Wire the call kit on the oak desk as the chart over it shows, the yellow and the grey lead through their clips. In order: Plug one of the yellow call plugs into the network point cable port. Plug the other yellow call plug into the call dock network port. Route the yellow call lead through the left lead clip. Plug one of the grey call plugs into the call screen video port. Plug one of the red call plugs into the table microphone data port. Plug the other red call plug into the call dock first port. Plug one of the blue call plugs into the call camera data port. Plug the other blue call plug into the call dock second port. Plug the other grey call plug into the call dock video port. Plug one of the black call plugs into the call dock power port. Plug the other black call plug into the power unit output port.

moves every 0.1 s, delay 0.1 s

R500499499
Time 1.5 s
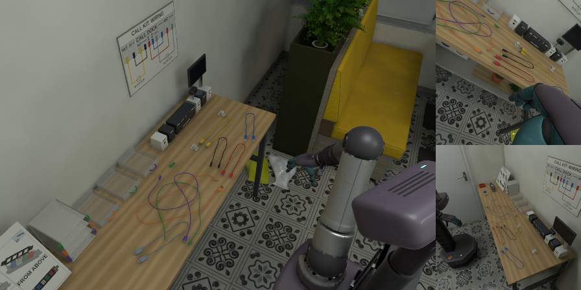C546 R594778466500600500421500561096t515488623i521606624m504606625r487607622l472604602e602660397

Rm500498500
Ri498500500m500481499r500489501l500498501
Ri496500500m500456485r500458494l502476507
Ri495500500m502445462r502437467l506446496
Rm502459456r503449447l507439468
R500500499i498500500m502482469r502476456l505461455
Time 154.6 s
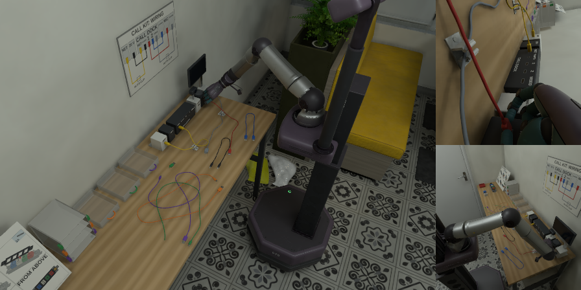C546 R488815641440575529453496412004t517533606i522559608m506545563r490543556l478542551e558707604

Rt501517491i500483489
R498499500t502519489i501481487
R493499503499501500500
R488499506498502501500
R488499506
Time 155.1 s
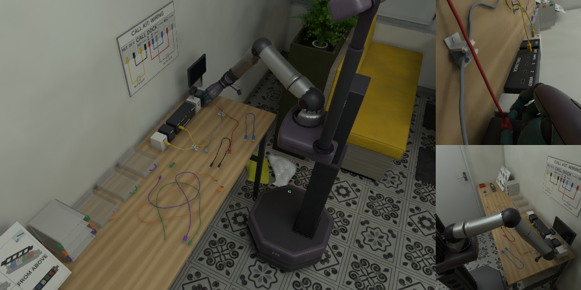C546 R487815641440575528452495412004t518533606i519559608m506545563r490543556l478542551e558708604

hold
hold
hold
hold
hold
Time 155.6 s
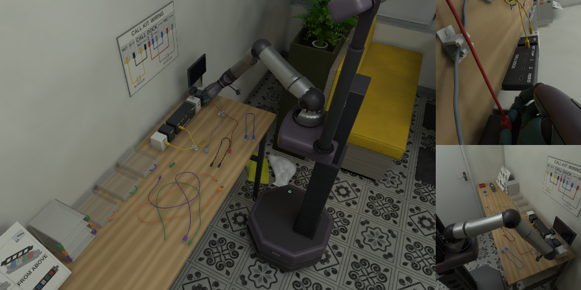C546 R485815641440575528451494413005t519533606i519559608m506545563r490543556l478542551e558709605

hold
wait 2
R496498503502498500500
R496498504503497499500
R495498505504495498500
R495499505504495498500
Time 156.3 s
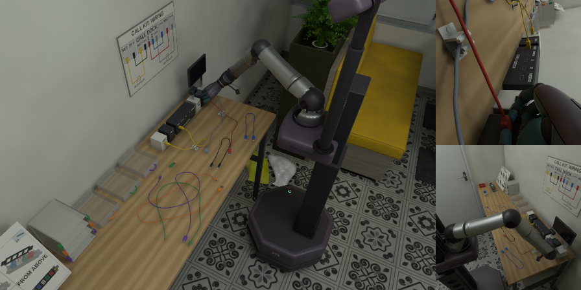C546 R485815642440575528454496412004t519533606i519559608m506545563r490543556l478542551e557709604

R496498504502497499500
R495498503500501501500
R495498503500502501500
R496499503500501501500
R496499503501500500500
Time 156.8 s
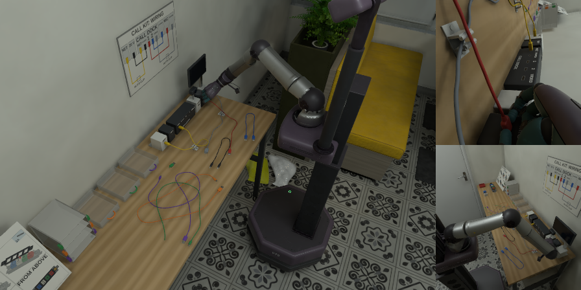C546 R485815642440575528455497411005t519533606i519559608m506545563r490543556l478542551e557709604

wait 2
R499499501
R501500499
Rt500520488i503481489
R501500499
R501500499
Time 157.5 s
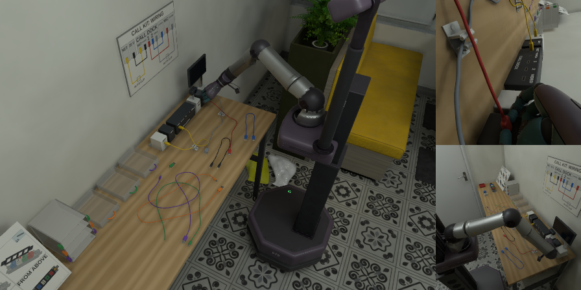C546 R485815642440575528455498411005t519533607i519559608m506545563r490543556l478542551e557709604

hold
hold
Rt500516491i502485491
Rt500506497i500494497
Rt500499500i499501500
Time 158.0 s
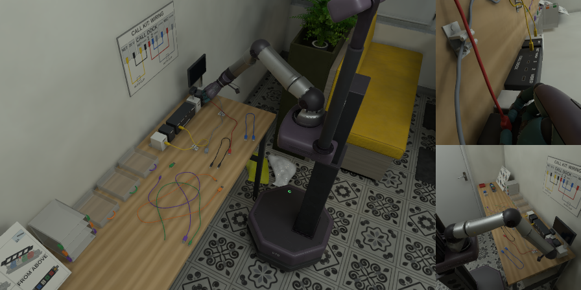C546 R485815642440575529455498411004t518533607i520559609m506545563r490543556l478542551e557709604

Rt500496501i499503500
Rt501495501i500505500
hold
Rt500499499i500503500m500499503r500499502l500499501
Rt499501499i499501500m500499506r500500504l500500503
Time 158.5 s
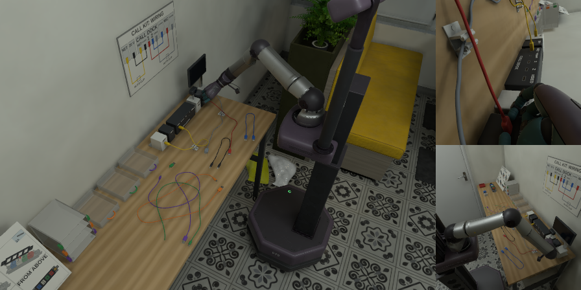C546 R485815642440575528455498411012t519528608i519564608m506545563r490543556l478542551e557709604

Rr500499504l500499503
Ri499500499m500500506l501498506
Rm500500506r500497504
Rr500498504l500500503
Rr500499504l500500502
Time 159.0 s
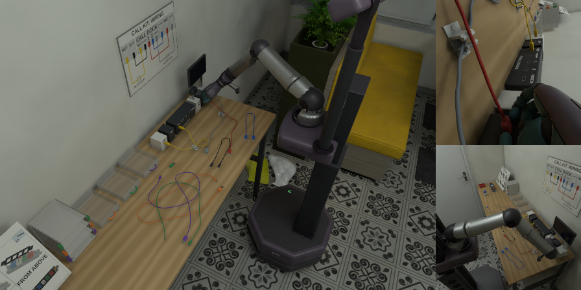C546 R485815642440575529455498411010t518529607i518565608m506544572r490541562l479539558e557709604

Rm500500501
Rr500500502
R501499499
R504499498499500500500l501499501
R507499497497500500500
Re506500505
hold
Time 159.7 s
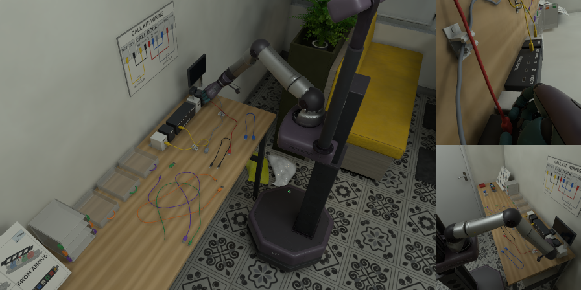C546 R486815641440575527455497411010t518529607i518565608m506544574r490540566l479539560e557708604

hold
hold
hold
Rt500505500i501495500
hold
Ri501495500
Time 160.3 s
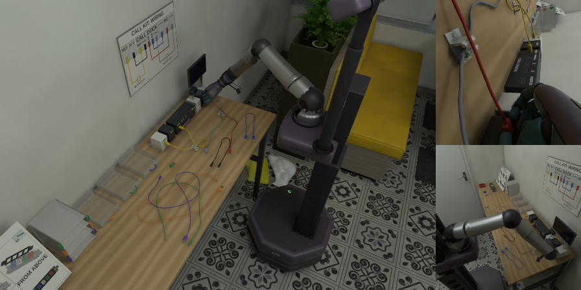C546 R486815641440576527455496411007t518531607i518562608m506544574r490540566l479539560e558708605

Rt500498500
Rt500500499i500498499l500500499
Rt500503497i500496497m500500497r500500497l500500498
Rt501507497i501494497l501500497
Rt501506497m500500497r500500497
Rt500506497i501493497m500500497r500500497l501501497
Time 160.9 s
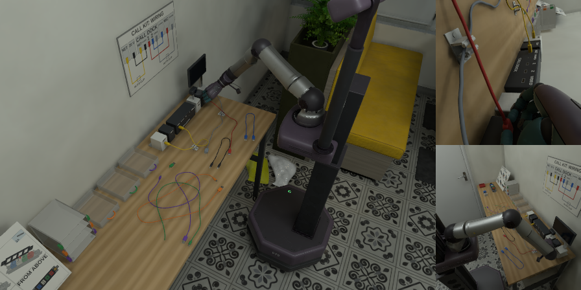C546 R486815641440576526455496411004t518532606i518560607m506544571r490540563l479539557e558708605

Rt500507497m500500497r500500497
Rm500500497r500500497l500500498
Rm500500497r500501497l500500498
hold
Rt501508496i502491496m500500497r500501498l500501498
R497499501500501501500t502515493i503485492m500501498r500501499
R493499503t502519489i504482488m500501498r500501499
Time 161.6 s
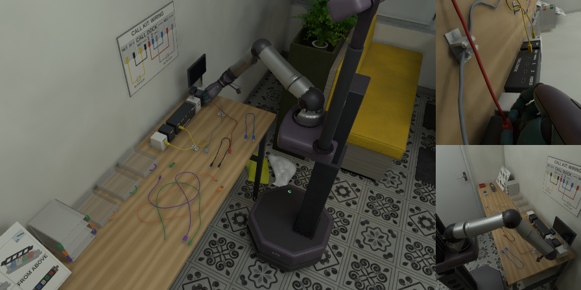C546 R486815641440576527455496411004t518533606i519560608m507544565r490541558l478540553e558708605

Rr500501499l500501499
R493500503t502520489i504481488m500500499r500501498
Rl500501499
Ri504481489m500500499r499501499
hold
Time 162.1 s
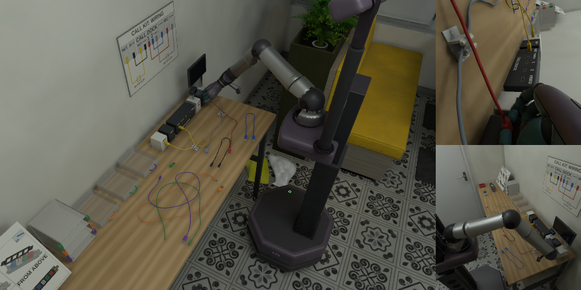C546 R486815641440575527454495411005t519533606i518559607m507545563r490542556l478542551e558709605

hold
R499500501
R501500500499501500500
R502500500
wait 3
Rt500515492i503485492
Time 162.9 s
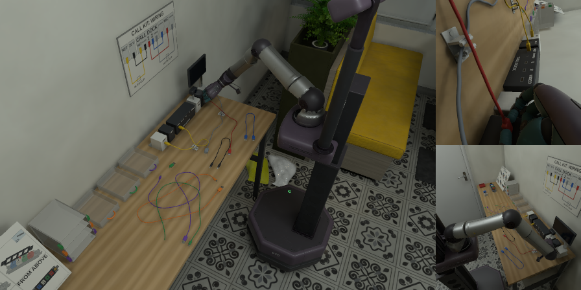C546 R486815641440576526454494411004t519533607i518560608m507545563r489542556l478542551e558709605

Rt500505498i501494498
Rt500499500i500501500
Rt500496500i499503500
Rt500495501i499504499
R500500499t500497500i500503500
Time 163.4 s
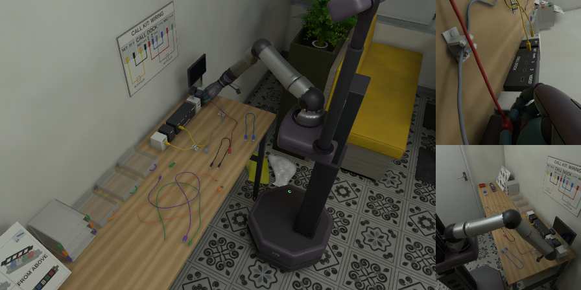C546 R486815642440576527454495412009t519530607i518562608m507545563r489542556l478542551e558709605

Ri500502500m500500501r500500501l500500501
Rm500499505r500499502
Rt499501500m500499506r500498506l501498505
Rm500500506r500499504l501499503
Rm500500506
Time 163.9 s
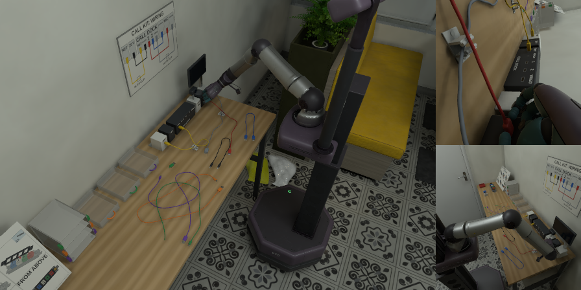C546 R486815641440576527454495412010t518529607i518564608m507544569r490541561l478540555e558709605

Rm500500505r500500502l501498503
Rl501498503
Rm500500502r500500502
Rr500500502l500500502
R501497499t499497500i499503500r500500502
R505490498r500500502
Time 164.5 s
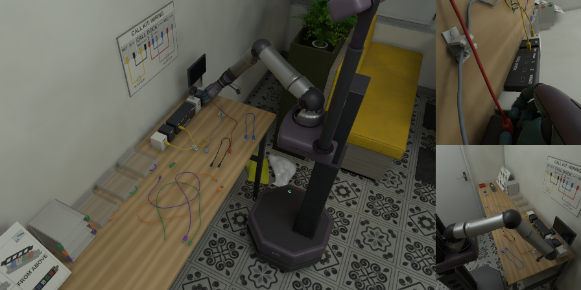C546 R486815641440576527454494412010t518529607i518565608m507544574r490541564l479538559e558709605

R510480496l500501501
R518471491i500501500
R526467485501499500500
R534467475501496500500
R538471466501491500500
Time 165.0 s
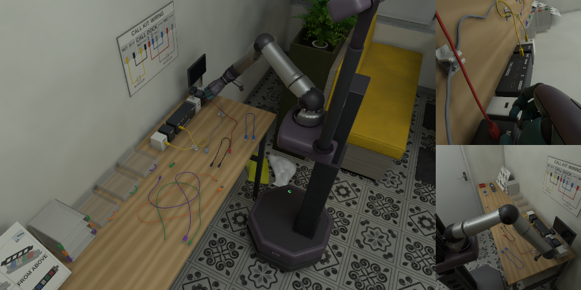C546 R493805637440575527454495411014t517527607i517567608m507544574r490541566l478539560e562697602

R533481459501485500500
R525490456500479500500
R517498456500476500500
R513501457499474500500
R512502458500474499500
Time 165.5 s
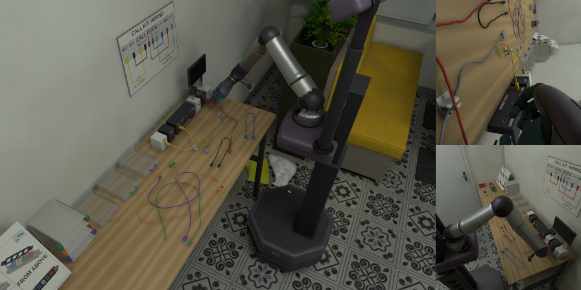C546 R503801621435575511478496402014t517527607i517567608m507544574r490541566l478539560e564689598

R512502459500474499500
R511502460500474499500
R510501460499474500500
R510501461499474500500
R510501461499474500500
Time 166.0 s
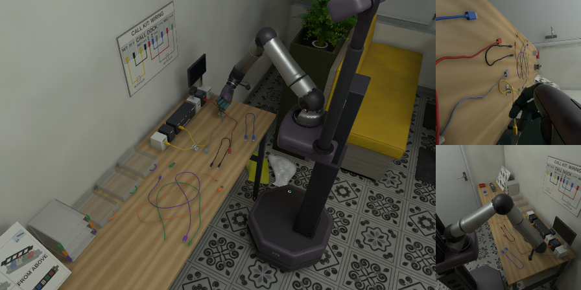C546 R507802604435575488513496401014t517527607i517567608m507544574r490541566l478539560e560690595

R510502461500474500500e489502491
R510502461500474500500
R509502462500474500500
R509501462500474500500
R509501462500474499500
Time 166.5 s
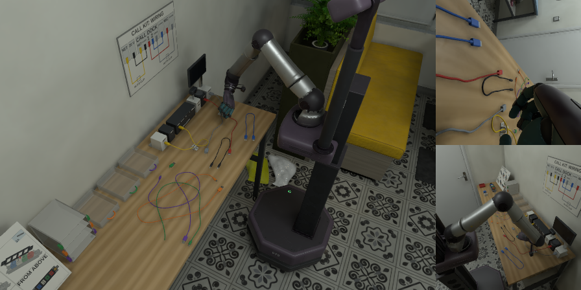C546 R511803588443575466547496412014t517527607i517567608m507544574r490541566l478539560e555690590

R509501461500474499500
R509501460500474500500
R509502460500474500500
R509502459500474500500
R509502458500474500500
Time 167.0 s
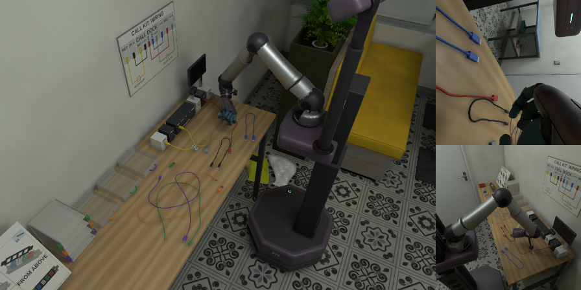C546 R514803572458575449574496433014t517527607i517567608m507544574r490541566l478539560e549690583

R509502457500474499500
R509503457500474500500
R509507458500474500500e480505467
R509511459500474500500e475509458
R509518461500475500500e470516448
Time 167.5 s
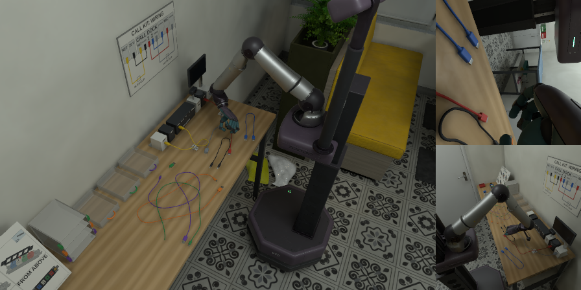C546 R519806555479575438593496463014t517527607i517567608m507544574r490541566l478539560e542691571

R508522465500475500500e470521446
R507523471500479500500e475522455
R505520478500483500500e481520464
R504514487501489500500
hold
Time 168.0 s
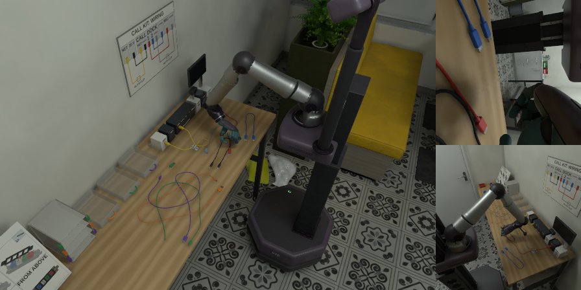C546 R521814544497575434599496490014t517527607i517567608m507544574r490541566l478539560e533698554

hold
hold
hold
R501507500500502500500
R500514500499503500500
R500519501499504500500
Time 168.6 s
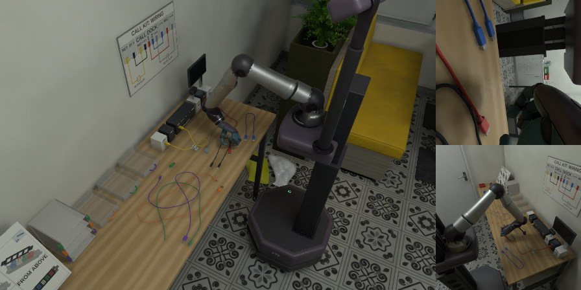C546 R522815543497576435600496491014t517527607i517567608m507544574r490541566l478539560e532700553

R501519501
R501517501500502500500
R502516500
R501514500
R501513500
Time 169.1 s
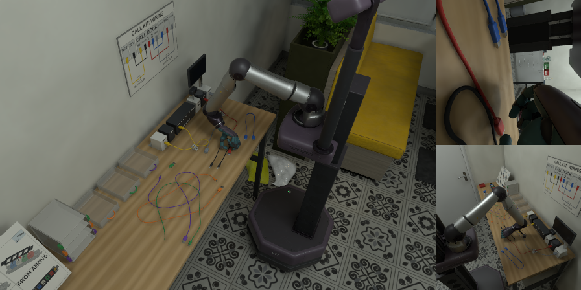C546 R521823543496575434599495488014t517527607i517567608m507544574r490541566l478539560e530706555

hold
hold
hold
hold
R502501500t502504501i501495500
hold
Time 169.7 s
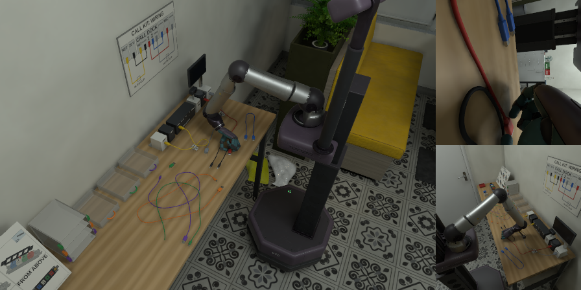C546 R521825543495575435599496488013t516527606i517567608m507544574r490541566l478539560e529707555

Ri501495500
Ri500495500
Rt501502500i500495500
Rt502503500i500499500
Rt502504500
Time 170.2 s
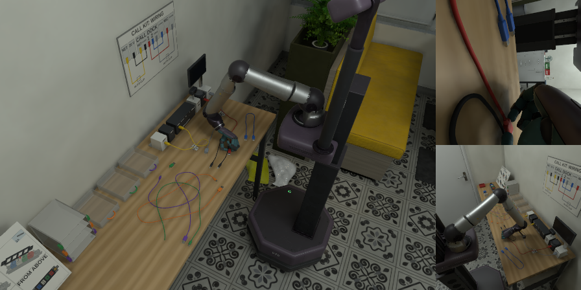C546 R521825543495575435599496488007t516531606i518561608m507544574r490541566l478539560e529707555

Rt502504500
Rt502500500i501497499l501500499
Rt502502499i501494498m500500498r500500498l501500498
Rt502505498i501492497m500500497r500500497l501500497
Rt502506498i501492497m500500497
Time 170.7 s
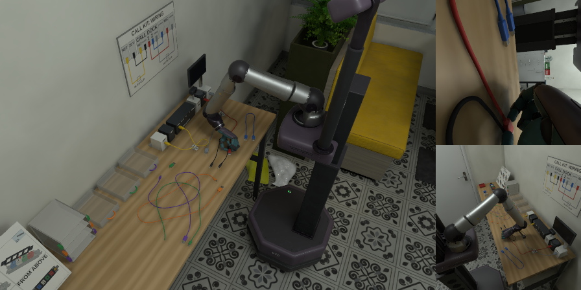C546 R521825543495575435599496488005t516532606i518560608m507544573r490541564l479539558e529707555

Rt502507498m500500497r500500497l501500497
Rm500500497r500500497
Rt502507497m500500497l500500498
Ri501492496m500500497r500501497l500500498
Rm500500497l500500498
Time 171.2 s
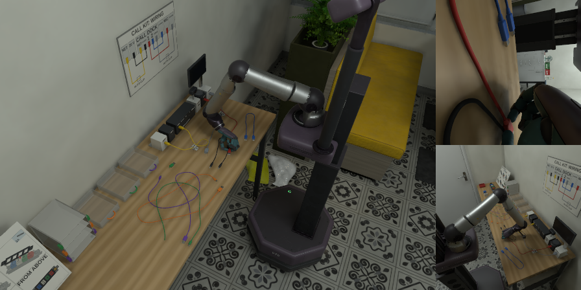C546 R521825543495575435599496488004t516533606i518560608m507544568r490541560l479539555e529707555

Rm500500497r500501497l500501498
Rm500500497l500501498
R502500501t502508497i502491496r500501498
R500492502500502500500t502511495i502488494m500501498l500501499
R498481505500503500500r500501499l500501499
R494466508500506500500t502512494i502487493
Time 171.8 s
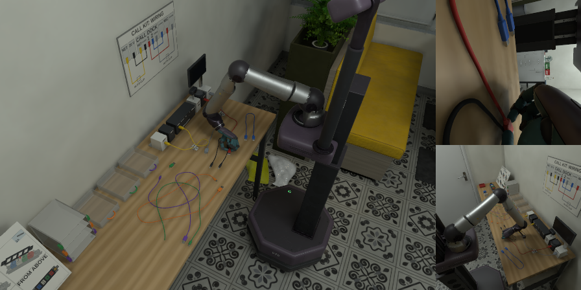C546 R521824544495576435599496487004t517533606i518560608m507544563r490542557l478541552e530706555

R490456512500509500500t502508496i502491495l500501499
R486457516499514500500t501505498i501493497m500500499r500501499
R484463520499519500500
R483475522499522500500t501506497
R482485523500524500500
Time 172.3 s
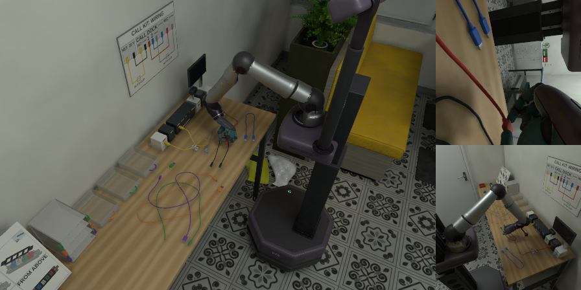C546 R515810549484575436596495471005t517533607i518559608m507545562r490543556l478542551e535696559

R483492522500525500500
R483496521500525500500
R484497520500525500500
R485498519500525501500
R485498519500526501500
